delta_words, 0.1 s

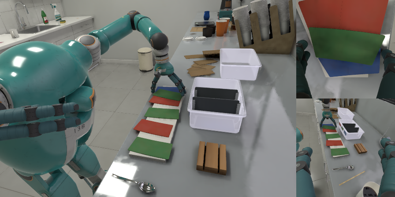R -191 188 293, 64 29 71, 77 -26 -58, 126, tips 0 -75 146, 12 74 147, -12 74 147. L 57 452 819, 12 99 -6, -87 13 48, 126, tips 0 79 143, 12 -78 144, -12 -78 144. Base. Camera 482, -4 51 86, 100 8 0

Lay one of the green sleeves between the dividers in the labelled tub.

R right 0 L right 12 down 1 near 6 tipaway 0t500500500i500500500m500500500 B500500500
